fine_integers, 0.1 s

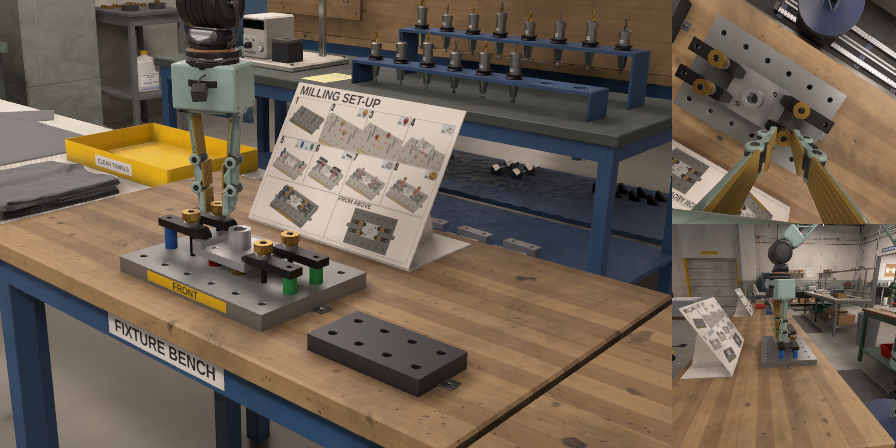R 870 120 968, 0 0 -100, -40 92 0, 29. Camera -124 -1056 1436, 70 63 -32, 67 -74 1
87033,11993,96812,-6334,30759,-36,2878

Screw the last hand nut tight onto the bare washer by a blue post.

87039,11981,96827,-6236,30779,-34,21
